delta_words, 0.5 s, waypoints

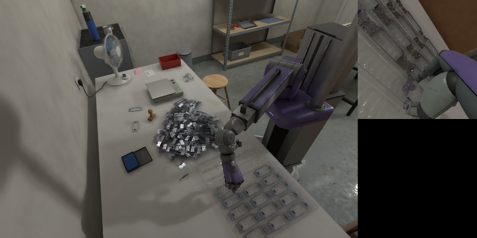R 165 788 393, -19 98 -9, 42 0 -91, 18, tips 15 20 122, 16 72 123, 7 34 79, -8 30 71, -17 31 62. Base. Camera 819, -6 68 73, 100 9 0

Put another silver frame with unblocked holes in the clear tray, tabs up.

R left 13 up 28 away 4 tipaway 0 open 7t500497499i499505500m500501505r500500504l500500505 B500500500
